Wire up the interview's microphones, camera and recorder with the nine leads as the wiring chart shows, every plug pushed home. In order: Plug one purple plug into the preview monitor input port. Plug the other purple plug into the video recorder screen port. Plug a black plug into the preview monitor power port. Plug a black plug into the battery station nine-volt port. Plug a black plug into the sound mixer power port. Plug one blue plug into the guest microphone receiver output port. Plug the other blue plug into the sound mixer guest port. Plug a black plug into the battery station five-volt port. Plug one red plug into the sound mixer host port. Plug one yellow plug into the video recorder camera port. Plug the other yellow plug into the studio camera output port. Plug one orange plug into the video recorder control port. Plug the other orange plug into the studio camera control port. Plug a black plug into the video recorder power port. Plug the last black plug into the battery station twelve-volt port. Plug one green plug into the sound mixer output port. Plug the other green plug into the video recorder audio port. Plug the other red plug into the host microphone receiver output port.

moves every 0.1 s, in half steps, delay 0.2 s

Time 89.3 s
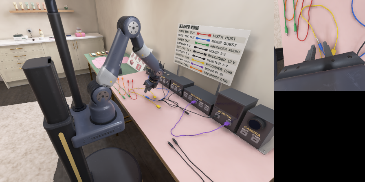C531 R518640481472590533576500565029e490520435

R505548491500486500500
R500544496499490497500
R499534497
R499522497
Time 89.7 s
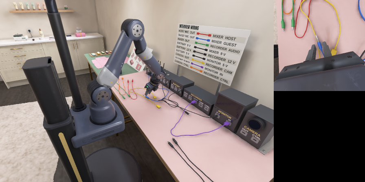C531 R519648479469590530570500571026e497525439

R501512498500500500500
R501506498
hold
R498500499
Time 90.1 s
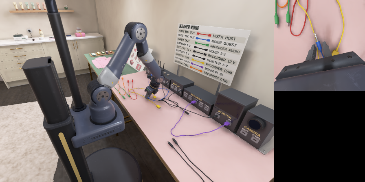C531 R519653479470591529569500572026e499528440

hold
hold
R499496497500500500474
hold
hold
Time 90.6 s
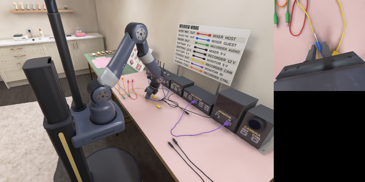C531 R519653479470591529569500572023e499528440

R500498500
hold
hold
hold
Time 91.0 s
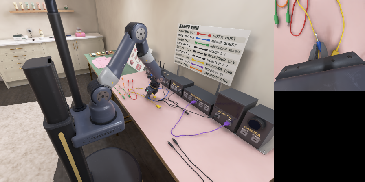C531 R519652479470591529569500572013e499527440

R500478504
R502456514500502500500
R507440530497516496500
R512434542492532494500
R514438548488546492500
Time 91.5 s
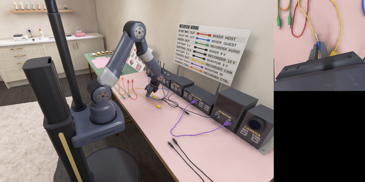C531 R520646482471591529571500571013e493523439

R513448549487556491500
R512458551486560493500
R509464556487560495500
R508474563487562498500
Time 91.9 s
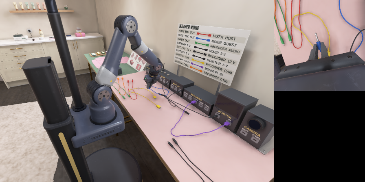C531 R523634492487595528591500541013e483518439

R506482564489562499500
R502490566493562501500
R501498568497562501500
R500504570500564500500
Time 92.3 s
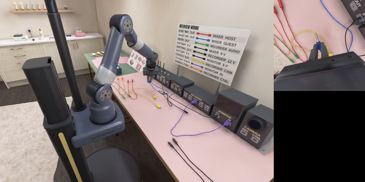C531 R525629506501598522600500496013e480519446

R498506571503564499500
R494508569506564496500
R493512566509564496500
R496518561510562494500
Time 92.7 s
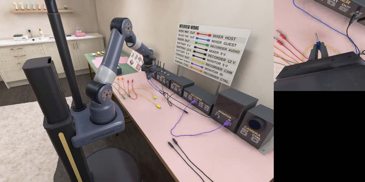C531 R525630522511598519587500451013e478524456

R502526557508560493500
R524536555508550493500
R543540547505538494500
R548536534505520496500
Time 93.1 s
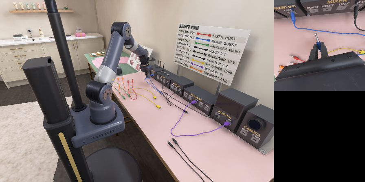C531 R525635535524596516557499418013e478532467

R539526520
R521510508
R506500501500500500500
hold
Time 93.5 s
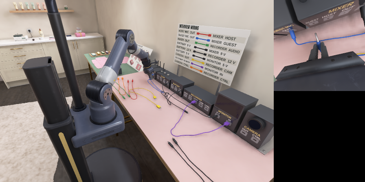C531 R534642542529595515546500411013e483540472

hold
R484494510
R469492525
R462488535
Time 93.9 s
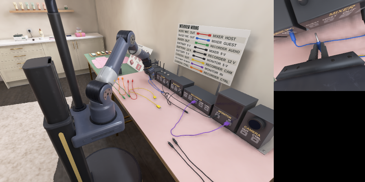C531 R534642542529595515546500411013e482540473

R459488535
R457488536
R456488538
R458486539
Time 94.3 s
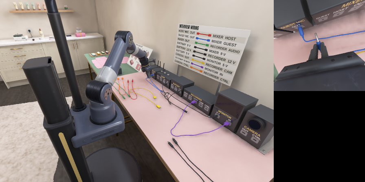C531 R526640550529595515546500411013e478542476

R459486537
R464488531
R472492524
R484494514
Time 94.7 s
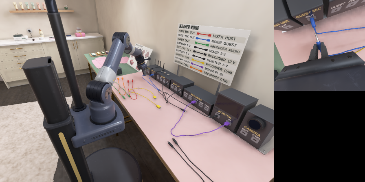C531 R517638559529595515546500411013e473544480

hold
hold
hold
hold
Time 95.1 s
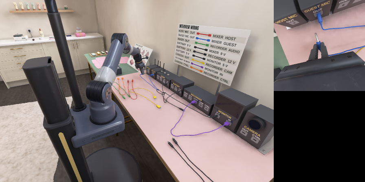C531 R514637562529595515546500411013e472545481

R509500478
R520500456
R535502435
R547506425500502500500
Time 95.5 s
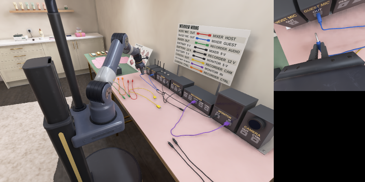C531 R516638559529595515546500411013e473542479

R561512428
R565516443
R557518468
R542514488
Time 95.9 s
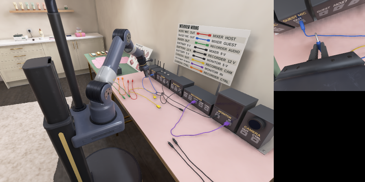C531 R527640544529595515546500411013e479538472

R521508497
R507500499
hold
hold
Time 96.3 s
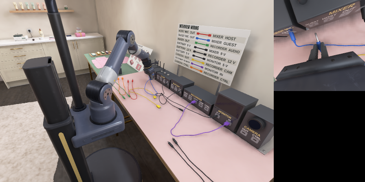C531 R534643542529595515546500411013e483540473

R499498497
hold
R503498499
R510498503
R518498505
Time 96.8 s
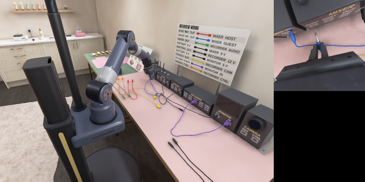C531 R535642542529595515546500411013e483540473

R520498506
R519498507
R519496507
R519496507
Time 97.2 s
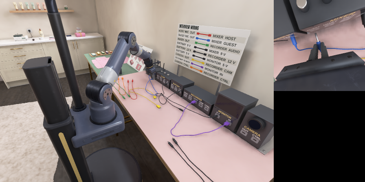C531 R539642544529595515546500411013e485543474

R517498506
R521496511
R523494512
R520494510
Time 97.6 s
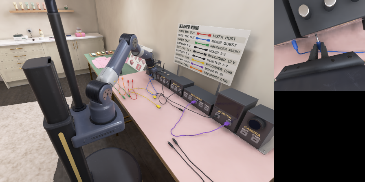C531 R542643546528595514546500411013e487546475

R520494510
R521494511
R520496510
R514496507
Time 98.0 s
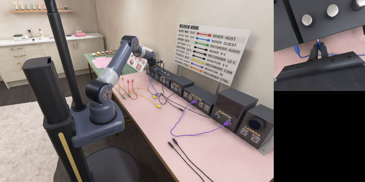C531 R545643548527595513545499411013e489549476

hold
hold
hold
hold
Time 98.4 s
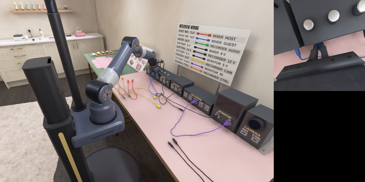C531 R546643548528595514545499411013e490550476

R501496498
R496498495
hold
R496498495
hold
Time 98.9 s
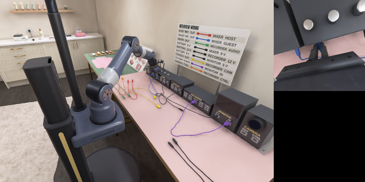C531 R546643548529595515546500411013e489549476

hold
R499498497
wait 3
R497498496500500500515
hold
hold
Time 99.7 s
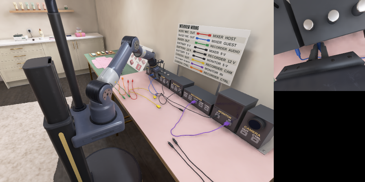C531 R546643548529595515546500411013e489549476

hold
R497492496
R490482493
R481468484
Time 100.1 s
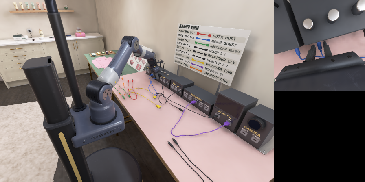C531 R546643548529595515546500411028e489548476

R473452468
R472446445500504500500
R477456414501516498500
R494472389501530498500
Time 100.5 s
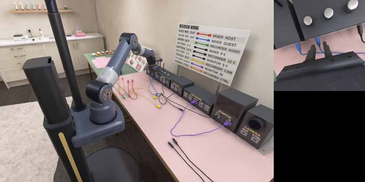C531 R542635543529595515545500411028e485538470

R515488378501542498500
R533498378501548498500
R546502380499550497500
R554502381499552497500
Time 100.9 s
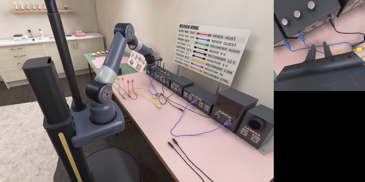C531 R542630520533594508522501403028e482527457

R556502381500552496500
R555502380498552495500
R555502380497552496500
R554502381497552496500
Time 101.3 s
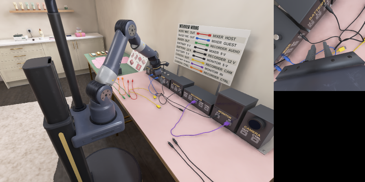C531 R553631494536593495485501401028e486524449

R554504381497550496500
R552508381497550496500
R548514383497550496500
R544522388496548495500
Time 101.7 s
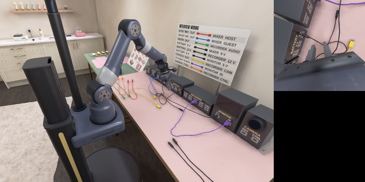C531 R565632469534592480449500414028e493525442

R538530400496536498500
R531532417498524499500
R523528438
R513518462
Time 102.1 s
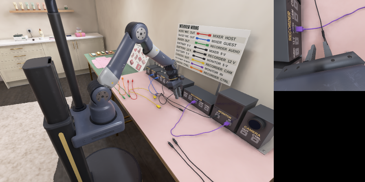C531 R574638446527591469425500434028e502529436

R505508482498500499500
hold
R497498501
hold
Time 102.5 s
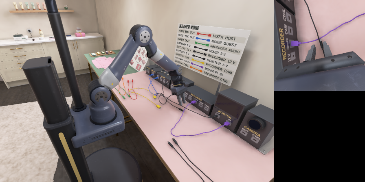C531 R576641439526591467423500437028e505530435

R503500504501500498494
R514504512
R520514517500502500500
R517526515
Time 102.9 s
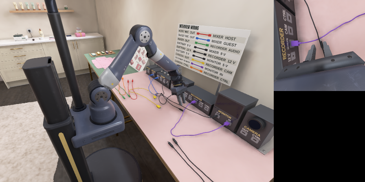C531 R577641440527591467423500437022e505531435

R506530505
R493528492
R481524484
R474518480
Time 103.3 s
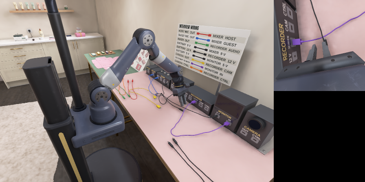C531 R580647442526591467422500437022e509535437

R478514482
R488516489
R496516495
R498512499
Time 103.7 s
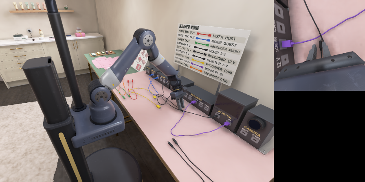C531 R576651439527591467422500437022e509535437

R498508499
hold
hold
R498504499502502501479
hold
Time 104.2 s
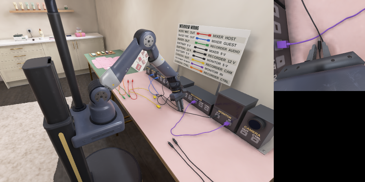C531 R575653438527590467422500437022e510535437

R498504499
hold
hold
hold
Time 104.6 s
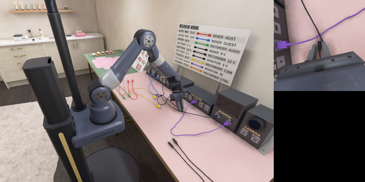C531 R575653438526591467422499438018e510536437

hold
hold
R492498512
R484490523
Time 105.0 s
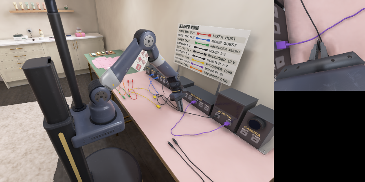C531 R575653438526591467422499438011e510535437

R480470526
R484448523502496501500
R485438530504480505500
R483442538509466509500
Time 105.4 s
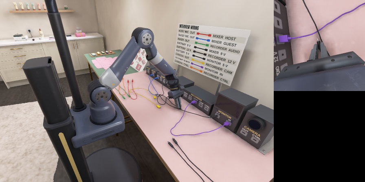C531 R572647443526591468423500437011e505531438

R480448548512454513500
R476456551512446515500
R473468553509442513500
R471476557505442512500
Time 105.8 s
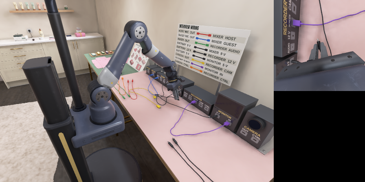C531 R568636453526595483447500415011e496524435

R471486561504440506500
R470492563502440501500
R469498561500442496500
R473504562500442491500
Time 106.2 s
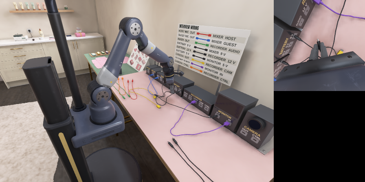C531 R562632467526597497489500401011e491521436

R485512560503442486500
R500522556505446485500
R524530550505454487500
R543536544505466489500
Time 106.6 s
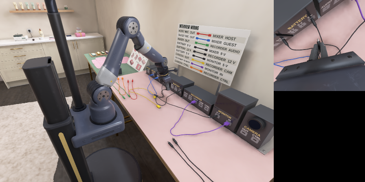C531 R558635480533594511531500405011e490521439

R544532532504482493500
R533522519
R516510508
hold
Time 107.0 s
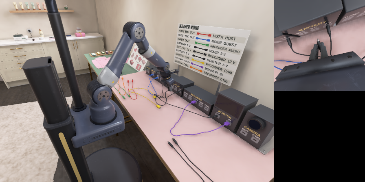C531 R567642488535592518546500411011e497528444

hold
R499498497
R501498498
R506498501
R513498505
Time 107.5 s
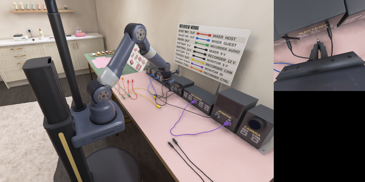C531 R568642488535592518546500411011e498529444

R515498505
R514498507
R516498508
R516500508
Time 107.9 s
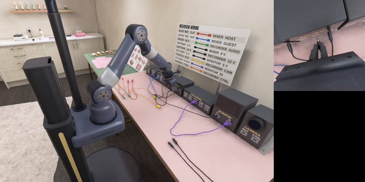C531 R571642489535592518546500411011e499530445

R517498506
R517498506
R515498505
R513498505
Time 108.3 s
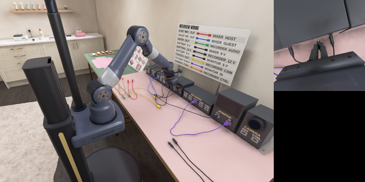C531 R574642491534592517546500411010e501532446

R513498505
hold
hold
R501498498
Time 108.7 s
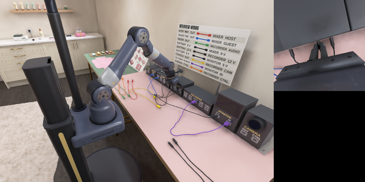C531 R575642492534592517546500411011e502533446

R496498495
R494498495
hold
hold
R499498497500500500500
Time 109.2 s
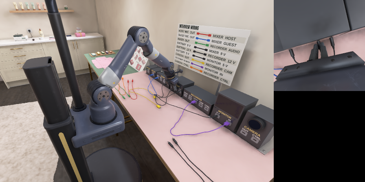C531 R575642492536592518546500411011e501532446

hold
hold
hold
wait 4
R499498497500500500515
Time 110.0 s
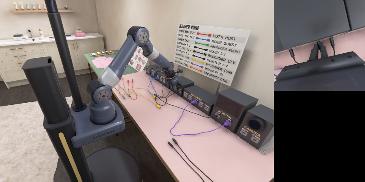C531 R575642492536592518546500411011e501532446

hold
hold
R498498499
R496496498
R489486495
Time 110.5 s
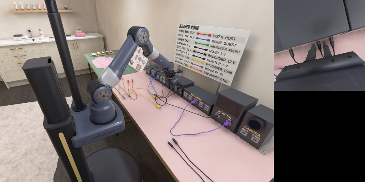C531 R575642491535592518546500411026e501533446

R481474493
R467458494
R452448498498498504500
R427446507494494512500
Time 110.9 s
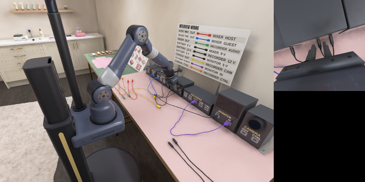C531 R572639491536592518546500411026e497528444

R407448520489492521500
R395456530484488528500
R392464535482486531500
R402472533483488529500
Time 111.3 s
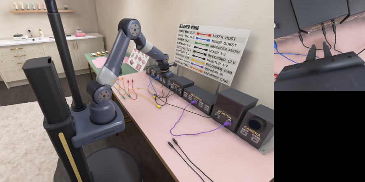C531 R555628494525596514550500413026e487521443

R414476528485490524500
R435482521490492515500
R456488516495496509500
R478494507
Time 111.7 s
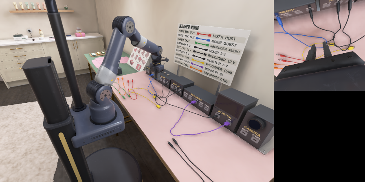C531 R535622500506600504557500418026e481520446

R495498502499500502500
hold
R499500497
R500500496500502500509
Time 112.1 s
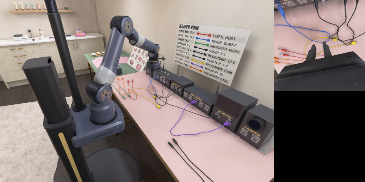C531 R532621502503600502558500418026e481520447

R501506489501510498500
R503512486504522497500
R504514484505536494500
R505514482505546491500
